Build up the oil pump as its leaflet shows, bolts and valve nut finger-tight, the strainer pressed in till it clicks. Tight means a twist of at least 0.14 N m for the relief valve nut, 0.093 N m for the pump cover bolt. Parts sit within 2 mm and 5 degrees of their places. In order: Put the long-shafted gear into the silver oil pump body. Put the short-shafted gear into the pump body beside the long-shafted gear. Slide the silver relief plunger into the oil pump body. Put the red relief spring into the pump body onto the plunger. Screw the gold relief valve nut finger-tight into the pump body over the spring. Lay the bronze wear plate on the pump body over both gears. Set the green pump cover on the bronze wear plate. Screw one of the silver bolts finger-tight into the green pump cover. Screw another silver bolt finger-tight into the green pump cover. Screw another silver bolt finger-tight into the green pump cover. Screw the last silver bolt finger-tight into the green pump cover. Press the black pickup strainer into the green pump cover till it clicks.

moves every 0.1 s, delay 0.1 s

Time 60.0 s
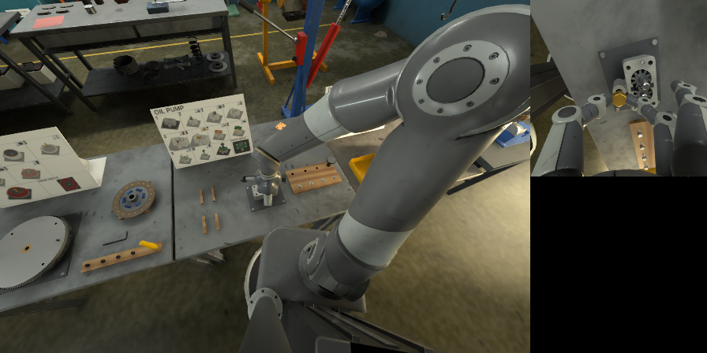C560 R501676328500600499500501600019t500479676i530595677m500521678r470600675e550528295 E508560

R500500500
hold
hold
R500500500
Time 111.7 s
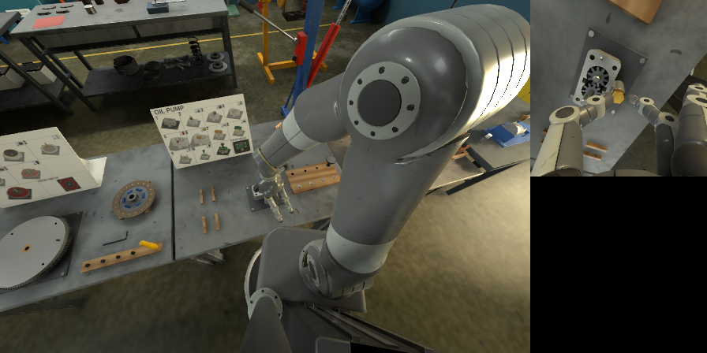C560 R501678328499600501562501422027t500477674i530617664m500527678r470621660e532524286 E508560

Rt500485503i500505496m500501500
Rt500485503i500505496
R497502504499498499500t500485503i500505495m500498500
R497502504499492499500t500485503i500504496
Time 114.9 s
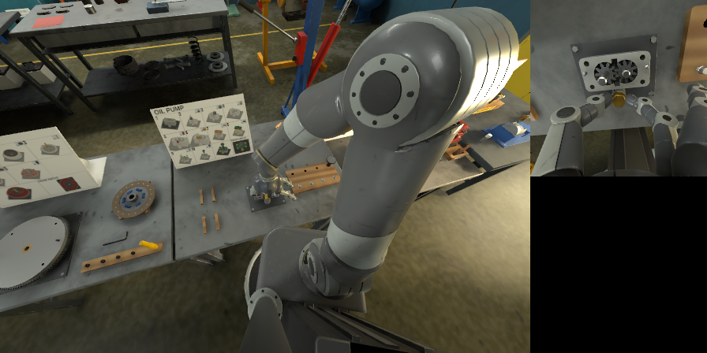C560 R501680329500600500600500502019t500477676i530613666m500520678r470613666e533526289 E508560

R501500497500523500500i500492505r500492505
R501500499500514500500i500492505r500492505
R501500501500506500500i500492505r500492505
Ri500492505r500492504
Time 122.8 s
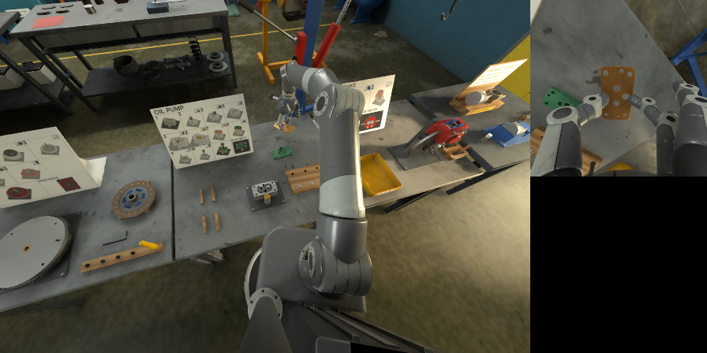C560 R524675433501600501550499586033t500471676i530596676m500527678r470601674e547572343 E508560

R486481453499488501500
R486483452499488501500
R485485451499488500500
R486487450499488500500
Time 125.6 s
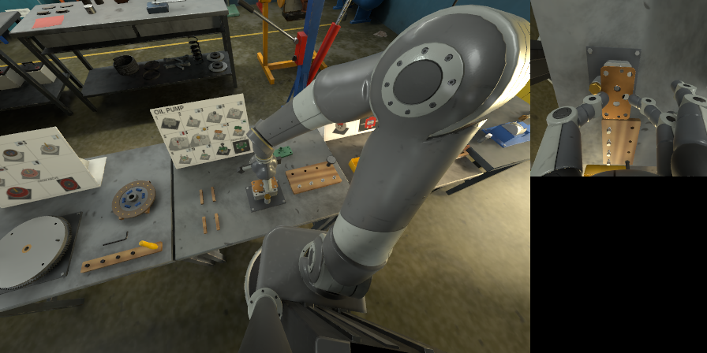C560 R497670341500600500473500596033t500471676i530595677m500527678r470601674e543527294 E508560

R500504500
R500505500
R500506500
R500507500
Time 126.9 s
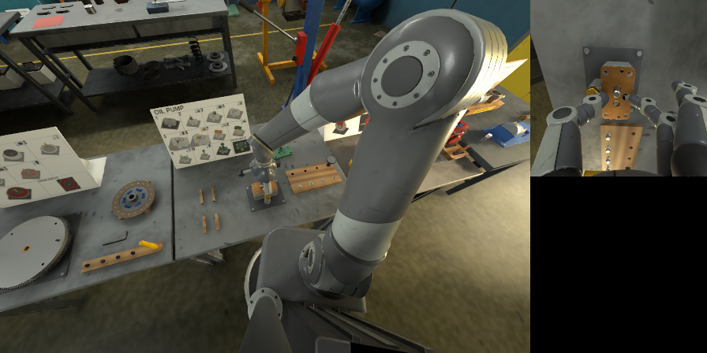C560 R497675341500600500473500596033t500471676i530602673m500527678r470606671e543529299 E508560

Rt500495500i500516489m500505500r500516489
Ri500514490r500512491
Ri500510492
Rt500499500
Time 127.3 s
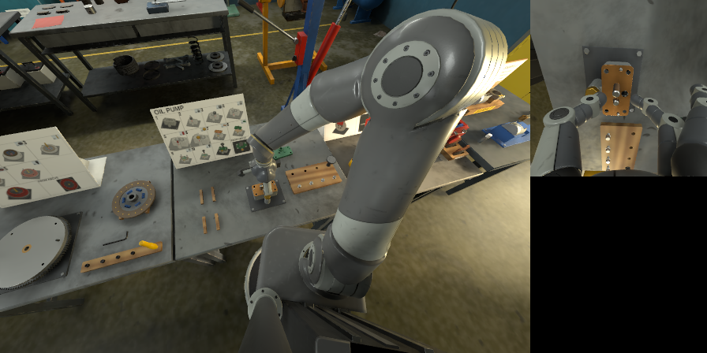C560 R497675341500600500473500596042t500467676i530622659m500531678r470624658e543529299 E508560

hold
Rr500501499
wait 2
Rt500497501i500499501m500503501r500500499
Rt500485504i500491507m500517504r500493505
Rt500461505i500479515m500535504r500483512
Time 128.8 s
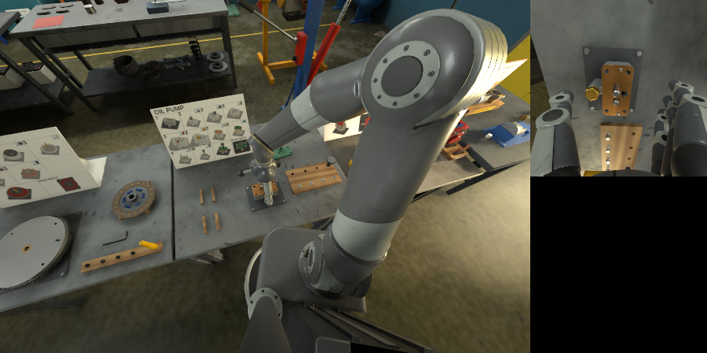C560 R497675341500600500472500596152t500408676i530591678m500590678r470588681e543529299 E508560

R507487516500487500500m500489500
R511492526500480500500t500509499i500490500m500489500r500496497
R514497535500474500500t500508499i500496500m500496500r500498499
R516500541500469500500i500496500m500496500r500496500
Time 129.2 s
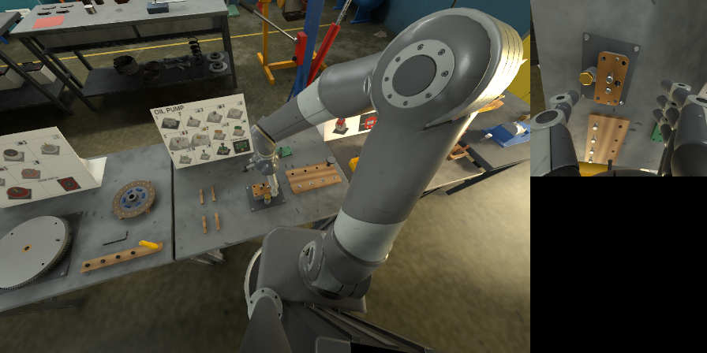C560 R501671350500600500449500586131t500421676i530576678m500575679r470577678e549531302 E508560

R517502544500467500500t500501500i500496500m500497500r500496500
R518503545500466500500t500500499r500496500
R518505545501466500500t500501500i500498500e523523527
R518506545501466500500t500501500m500500499r500499500
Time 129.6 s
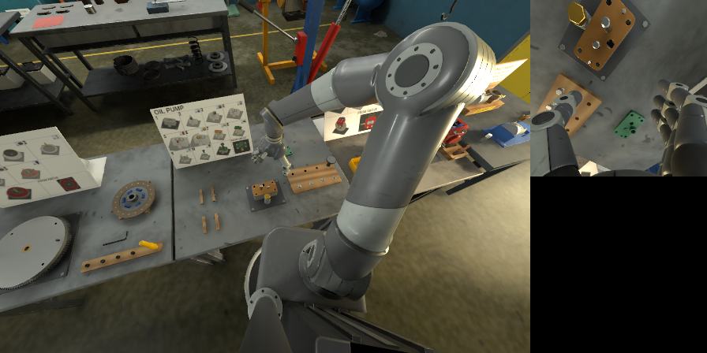C560 R508671369500600499413500550125t500424676i530572678m500572678r470573678e559540314 E508560

R518508545501466500500t500504501i500497500m500498500r500498500
R517509544501466500500t500501500i500499500m500501500r500499500
R516511541501468499500t500504500i500498500m500498500r500498500
R515512536501472499500t500500499i500501500m500501500r500500499
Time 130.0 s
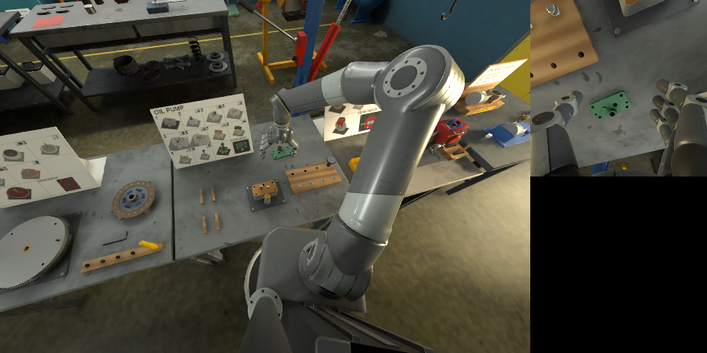C560 R516675389500600499400500499122t500426676i530570678m500571678r470571678e566552325 E508560

R511513528501476500500r500500499
R507514519501481500500t500499500m500501500r500501500
R504511510501488500500
R501505504501495500500
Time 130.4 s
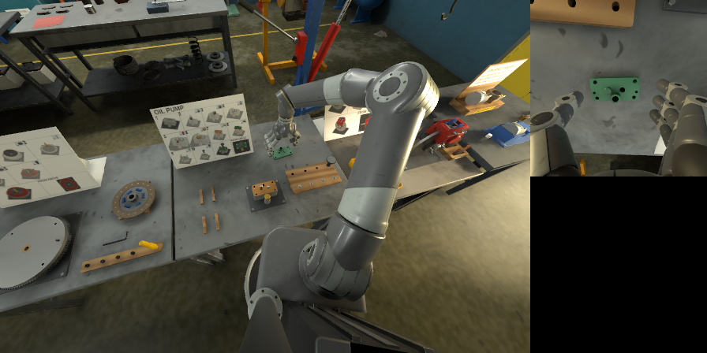C560 R520681400500600499406500466122t500426676i530571678m500571678r470572678e568561331 E508560

hold
hold
R500500500
R500504500
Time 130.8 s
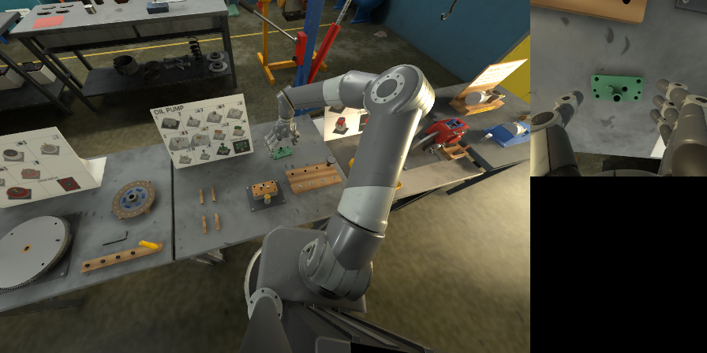C560 R521682401500600500407500464122t500426676i530571678m500571678r470572678e568561332 E508560

R500511499
R500515499
R500514499
R500511499
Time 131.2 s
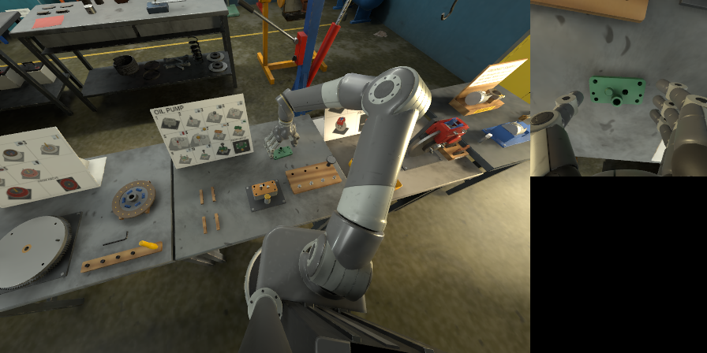C560 R521687401500600500407500464122t500426676i530571678m500571678r470572678e568563333 E508560

R500509500
R500509500e502507504
R500509500e502507504
R500507500e501504502
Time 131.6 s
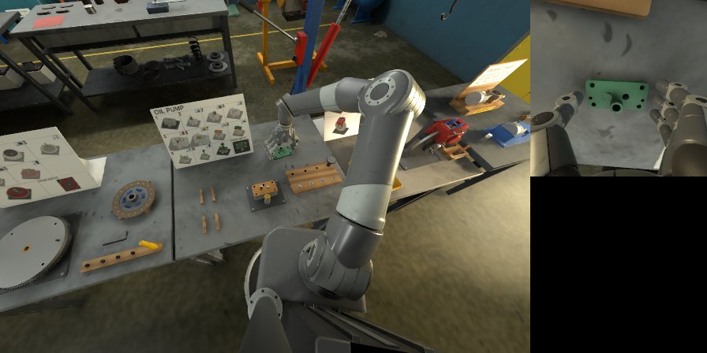C560 R521691401500600500407500464122t500426676i530571678m500571678r470572678e568566335 E508560

hold
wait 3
Rt500505500i500496500m500496500r500496500
Rt500506500m500495500r500495500
Rt500505500i500495500r500495500
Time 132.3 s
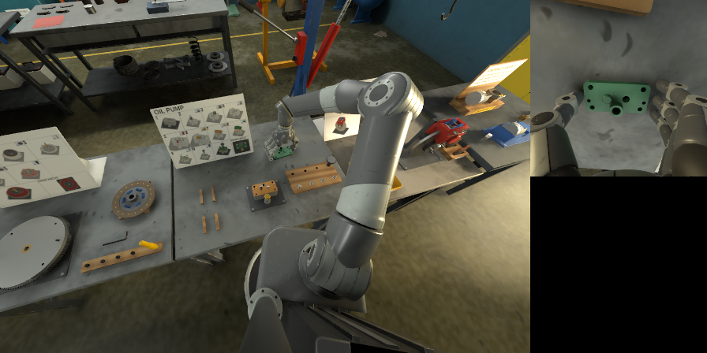C560 R520692401500600500407500464119t500428676i530570678m500570678r470570678e568566335 E508560

Rt500498500i500495500m500495500r500495500
Ri500495500m500495500r500495500
Ri500495500m500495500r500495500
Ri500495500m500495500r500494500
Ri500495500m500495500r500494500
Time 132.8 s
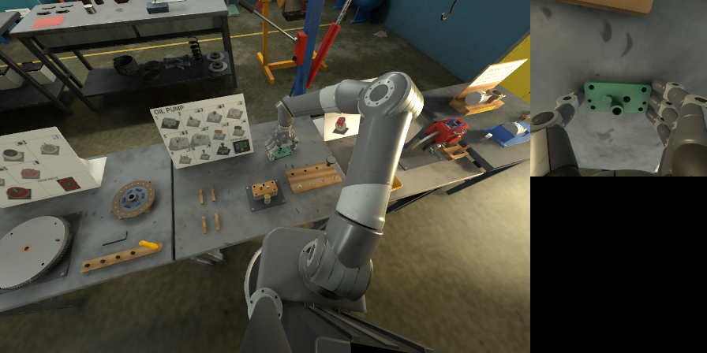C560 R520692401500600500407500464113t500427676i530563678m500564678r470563678e568566335 E508560

Ri500495500m500499500r500494500
Ri500494500r500494500
Ri500494500m500501500r500494500
Ri500494500r500499500
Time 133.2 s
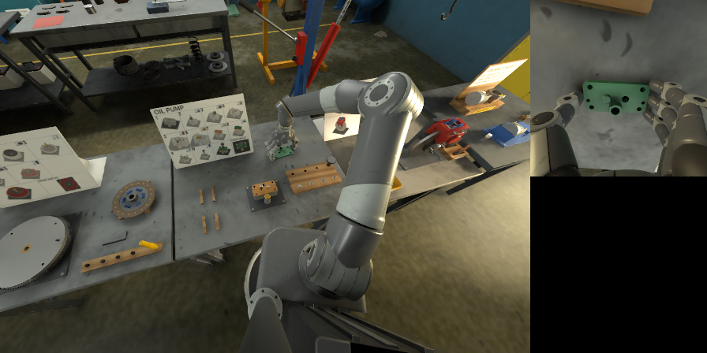C560 R520692401500600500407500464112t500427676i530558678m500562678r470557678e568566335 E508560

Rt500503500i500499500m500499500r500499500
Rt500511500i500498500m500497500r500498500
Rt500516501i500496501m500494501r500495501
Rt500518501i500493501m500493501r500492501
Rt500515501i500491500r500491500
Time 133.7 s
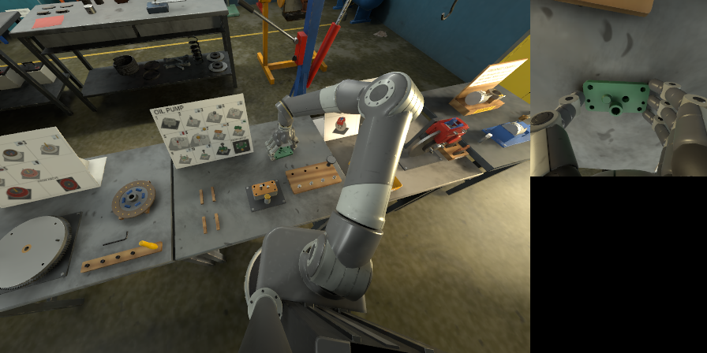C560 R521692401499600500407499464107t500430676i530558678m500561678r470557678e569566335 E508560

Rt500516501i500489500m500491500r500489500
Rm500492500
Ri500490500r500490500
hold
R500500500
R500495500
R500489499
R499482496
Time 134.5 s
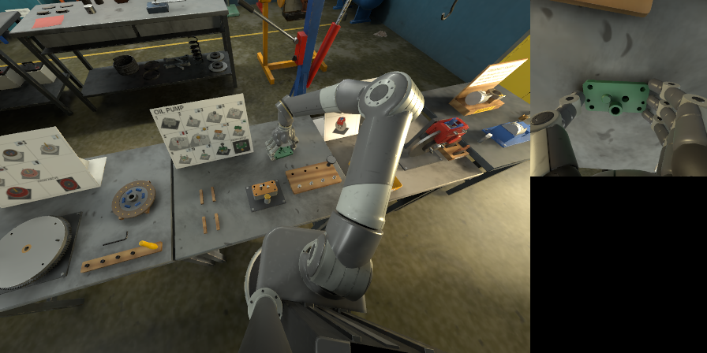C560 R521691400500600500407500464107t500430676i530558678m500560678r470556678e568565334 E508560

R497477492500501500500
R493473482500502500500
R489471472
R486472465500502499500
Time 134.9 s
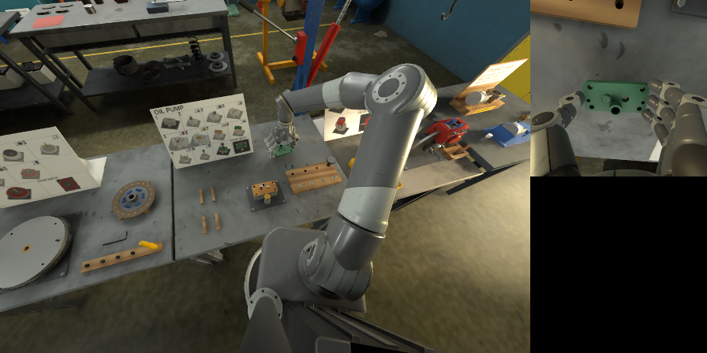C560 R518681394500600500406500466107t500430676i530557678m500560678r470556678e568555327 E508560

R485476462e497474477
R483480460499502500500e498476476
R484482458
R483484457499501500500
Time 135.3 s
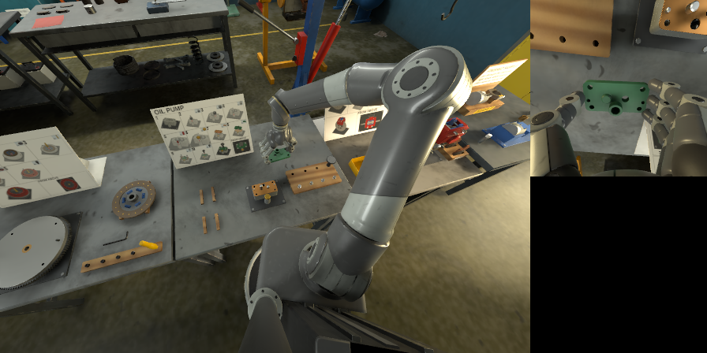C560 R511671377500600501405500468107t500430676i530557678m500560678r470556678e565543316 E508560

R482486457499502500500
R482488457
R483490456499502501500
R483493457
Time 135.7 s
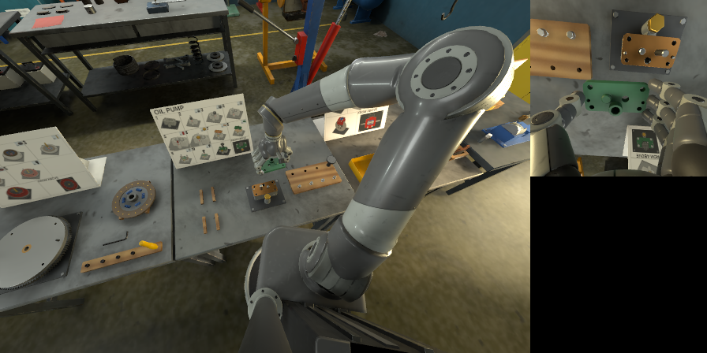C560 R504665358500600501404500471107t500430676i530557678m500560678r470556678e560534303 E508560

R484496461499501500500
R487499469499501500500e493492488
R490503477499501500500e496496494
R495508487e497501502
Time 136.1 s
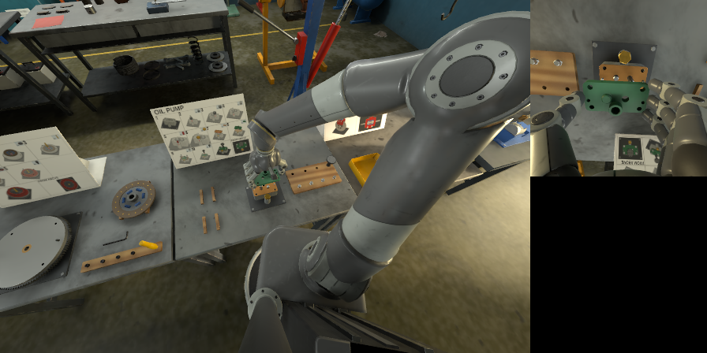C560 R498664342500600500404501473107t500430676i530557678m500560678r470556678e556530297 E508560

R498510495e499504507
R500507499e501503506
Re501501503
hold
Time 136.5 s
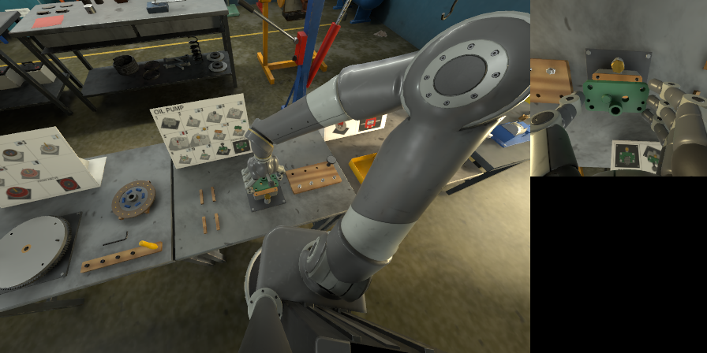C560 R496667340500600500404500473107t500430676i530557678m500560678r470556678e556531299 E508560

hold
hold
hold
R499502500
R499506500500501500500
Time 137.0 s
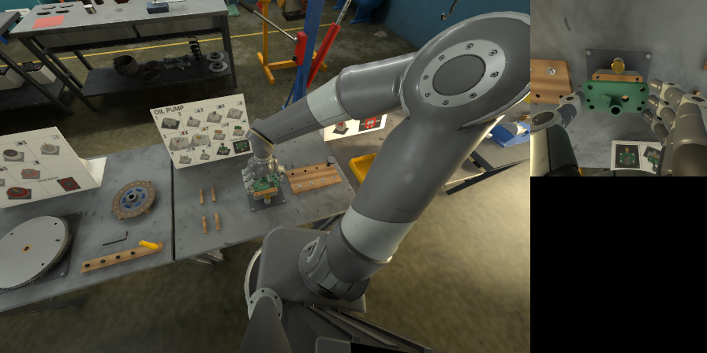C560 R496668340500600500404500473107t500430676i530557678m500560678r470556678e556531300 E508560

R500506501
R500505500
R500504500
R500504500
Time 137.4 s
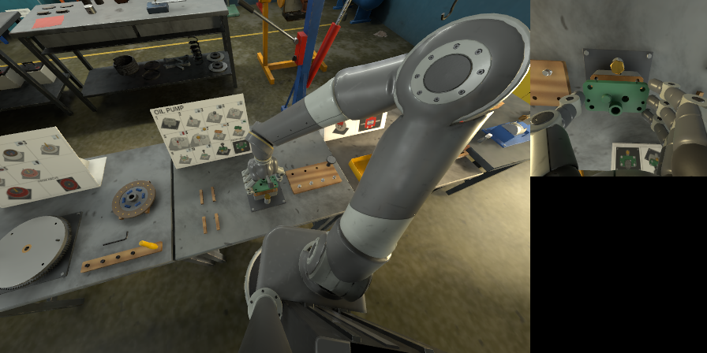C560 R496671340500600500404500474107t500430676i530557678m500560678r470556678e555532302 E508560

R500503500
R500504500
R500505500
R500507500
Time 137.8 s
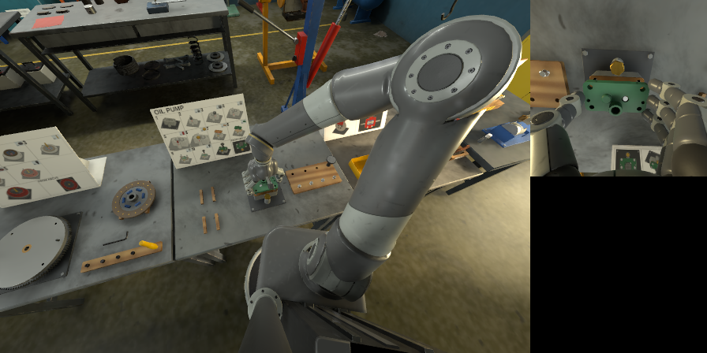C560 R496673340500600500404500474107t500430676i530557678m500560678r470556678e555533304 E508560

R500508500
R500508500
R500508500
R500508499
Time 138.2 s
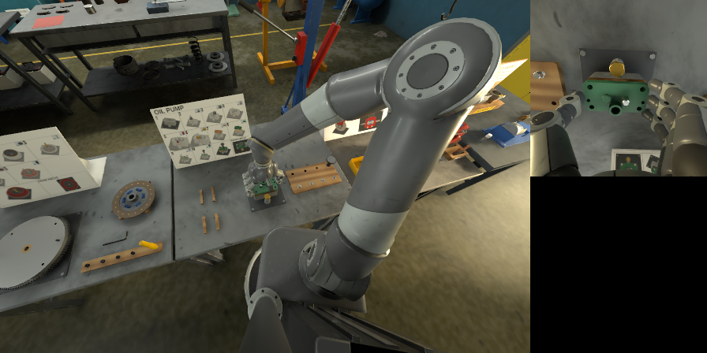C560 R496677340500600499404500474107t500430676i530557678m500560678r470556678e554535307 E508560

R500505500501500500500
hold
hold
hold
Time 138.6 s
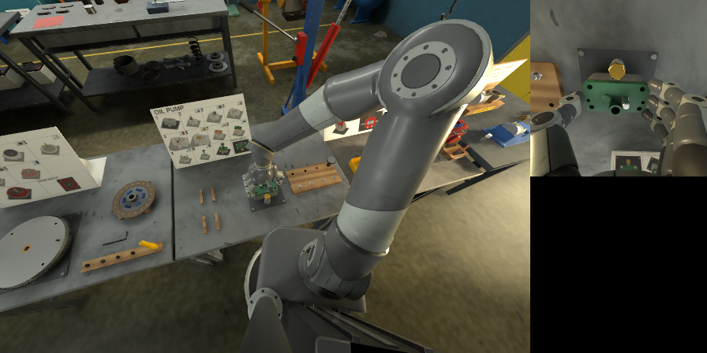C560 R496678340500600500404500473107t500430676i530557678m500560678r470556678e554535308 E508560

Rt500509501i500496500m500497500r500496500
R500500500500500500500t500501500i500499500m500500501r500500501
Rt500498500i500502500m500502500r500502500
Rt500497500i500503500m500503500r500503500
Rt500496500i500504500m500504500r500504500
Rt500494500i500510500m500508500r500512500
Rt500496500i500511500m500509500r500513500
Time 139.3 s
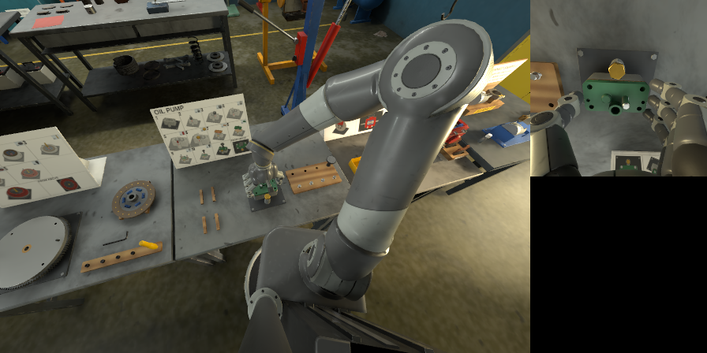C560 R496678340500600500404500473115t500426676i530561678m500564678r470559679e554535308 E508560

Rt500499500i500509500
Rt500502500
Rt500503500
hold
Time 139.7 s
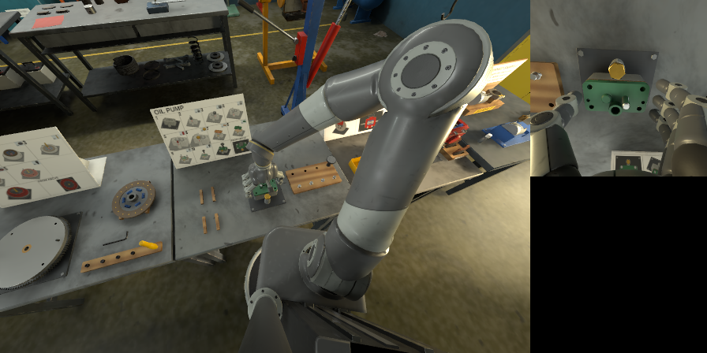C560 R496678340500600500404500473122t500426676i530571678m500571678r470571678e554535308 E508560

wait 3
Rt500499501i500504500m500501500r500503499
Rt500494501i500516498m500506500r500516497
Rt500487501i500535491m500513500r500535491
Rt500484500i500546482m500516500r500544484
Rt500489500i500532485m500513499r500534484
Rt500495500i500518488r500519488
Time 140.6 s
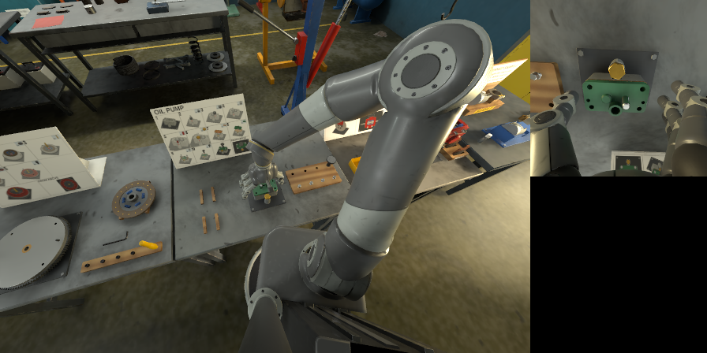C560 R496678340500600500404500473150t500413677i530612667m500586678r470609668e554535308 E508560

Rt500496499i500507494r500510492
Ri500510491m500501500
Ri500509492r500504497
R500498500t500508500i500504496m500491501
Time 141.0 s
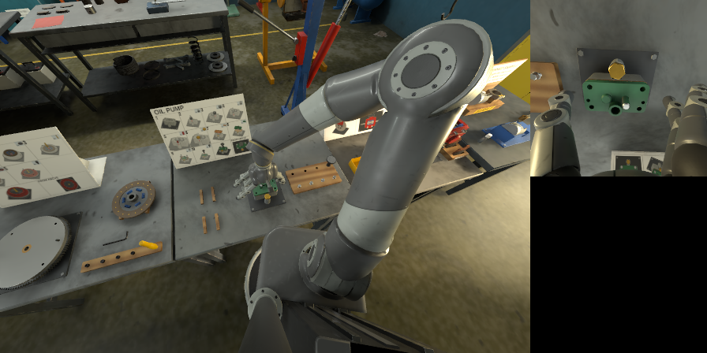C560 R496678340500600500404500473152t500408676i530622660m500590678r470623658e554535308 E508560

R500494500t500512500m500487500
R501491500500502500500t500512500m500488500
R502489500500504500500t500509499m500490499
R503488500500506500500t500507500m500489500
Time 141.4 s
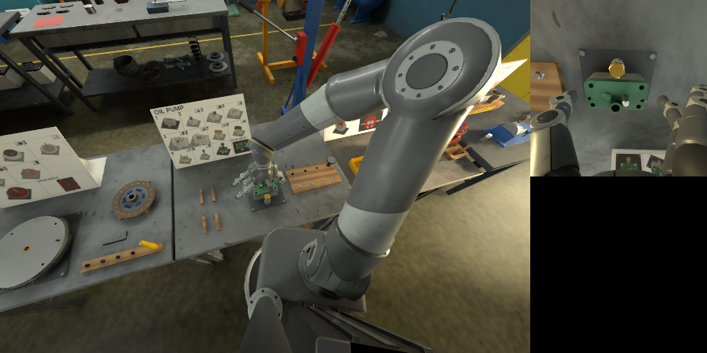C560 R496675340500600500403500475135t500420676i530620661m500577678r470625657e554533304 E508560

R505487501500507500500t500507500m500488500
R507488501500507500500t500507500m500488500
R509489502500508500500t500507499m500488500
R511491502499508500500t500507499m500488500
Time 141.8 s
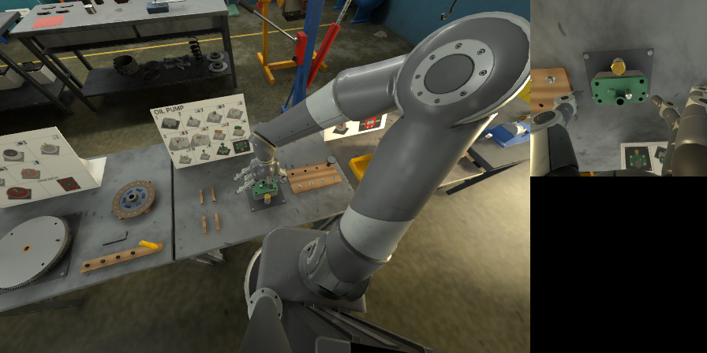C560 R499669340500600501401500486113t500427676i530620661m500564678r470625657e555530298 E508560

R512492502499507500500t500508500m500488500
R513493502500507500500t500508500m500488500
R513495502500508500500t500509500m500488494
R514496502500507500500t500510500m500488489
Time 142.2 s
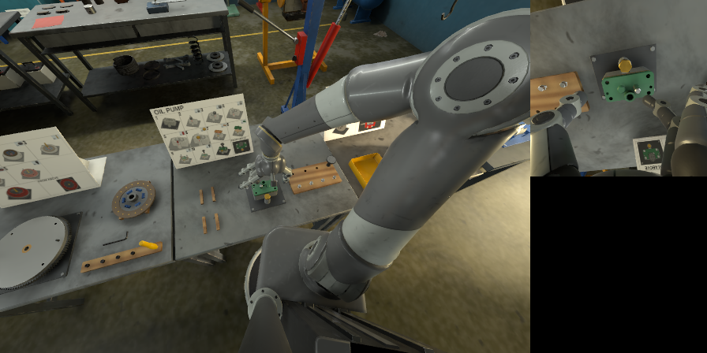C560 R504666341500600500400500498091t500435676i530620661m500549678r470625657e556528292 E508560

R515497503500507500500t500510500m500487483
R515498502500508500500t500510500m500489487
R514499502500508499500t500509499m500489492
R514500502500507499500t500511493m500490498
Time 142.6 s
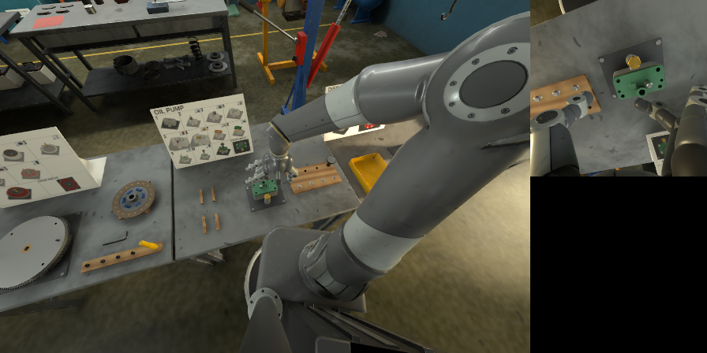C560 R511665342500600500400500510064t500446676i530620661m500533661r470625657e557526289 E508560

R514500502500507500500t500512488m500487499
R515500502500507500500t500512485m500489500
R515501502500507500500t500513487m500495500
R515503502500508500500t500510492m500496500
